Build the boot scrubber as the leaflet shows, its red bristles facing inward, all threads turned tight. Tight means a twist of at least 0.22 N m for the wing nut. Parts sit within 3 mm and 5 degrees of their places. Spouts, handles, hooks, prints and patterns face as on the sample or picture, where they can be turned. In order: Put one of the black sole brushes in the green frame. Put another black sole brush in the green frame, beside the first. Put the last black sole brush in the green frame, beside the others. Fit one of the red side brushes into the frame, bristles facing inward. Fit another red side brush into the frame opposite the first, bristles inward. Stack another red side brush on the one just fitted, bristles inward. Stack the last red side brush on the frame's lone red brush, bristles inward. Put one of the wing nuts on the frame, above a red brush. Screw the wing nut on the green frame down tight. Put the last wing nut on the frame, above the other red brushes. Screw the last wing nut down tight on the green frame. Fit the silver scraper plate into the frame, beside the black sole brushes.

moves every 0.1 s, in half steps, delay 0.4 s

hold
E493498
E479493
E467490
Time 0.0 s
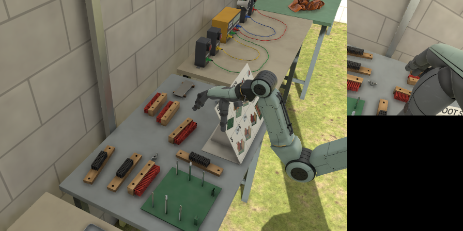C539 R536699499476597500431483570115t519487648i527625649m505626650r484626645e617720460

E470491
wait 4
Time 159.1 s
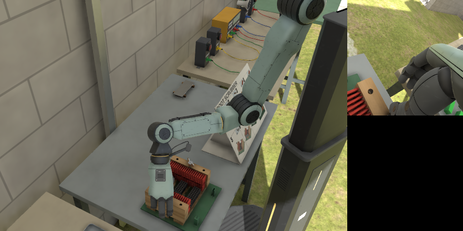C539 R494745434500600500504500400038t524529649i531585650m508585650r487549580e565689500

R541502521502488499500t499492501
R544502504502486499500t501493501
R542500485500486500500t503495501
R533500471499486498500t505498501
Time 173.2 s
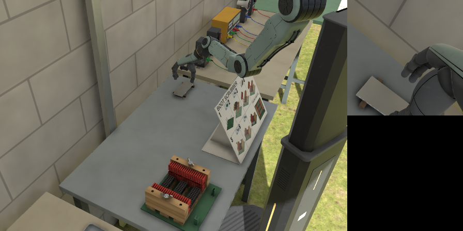C539 R517758654498600500410498543074t519509649i531603650m508603650r486549579e580680569

hold
hold
R500510500
R500520500500502500500
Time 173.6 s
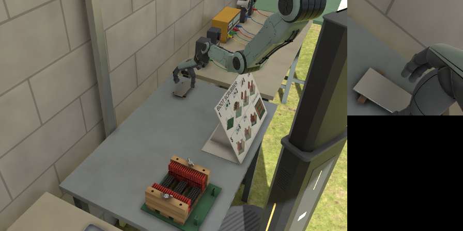C539 R518764655498600501411498546074t519509649i531603650m508603650r486549579e579680570

R500530500
R500534500
R500530500
R500524500
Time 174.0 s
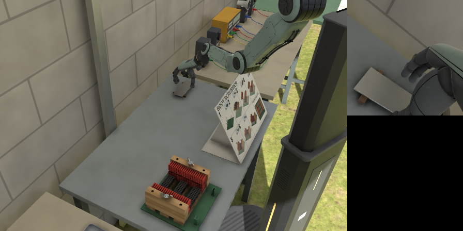C539 R518766655498600501411498546074t519509649i531603650m508603650r486549579e579679571

R498512501
hold
Rt499502500
hold
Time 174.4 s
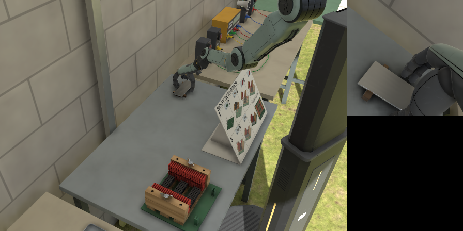C539 R518773655499600501412498547074t519509649i531603650m508603650r486549579e577676575

R501504497
R501498497
R501492497t500503500
Rt500501500
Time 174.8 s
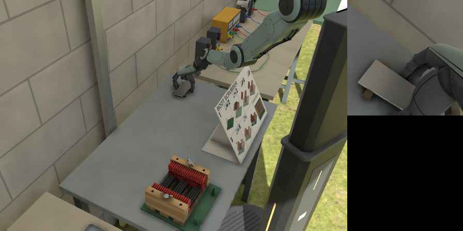C539 R517773655499600501412499547075t520508649i531603650m508603650r486549579e576675576

hold
Rt500499500
Rt500501500i500498500m500498500
Rt500505500i500495500m500495500
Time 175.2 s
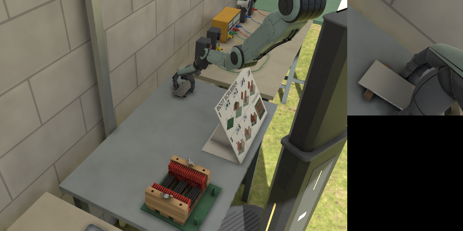C539 R517772655499600501412498547073t519510649i531603650m508603650r486549579e577677574

Rt500508500i500491500m500492500
Rt500511500i500490500m500490500
Rt500501500i500499500m500499500
Rt500505500i500498500m500498500r500500499
Rt501509499i500496500m500496499r500500496
